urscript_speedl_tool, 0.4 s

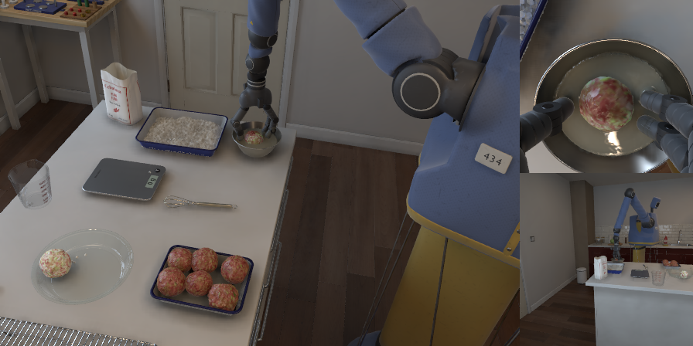R 36 925 1376, 1 100 -4, 93 1 37, 72, tips 0 -48 177, 15 47 178, -15 47 178. Base. Camera 1890, 4 62 78, 100 -6 0

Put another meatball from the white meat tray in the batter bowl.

speedl(in_tool([-0.006, -0.003, 0.014, 0.00, 1.06, 0.01]), a=5)
rq_move(133)
set_thumb([0.000, 0.000, 0.000])
set_index([0.000, 0.000, 0.000])
set_middle([0.000, 0.000, 0.000])
set_base([0.000, 0.000, 0.000])
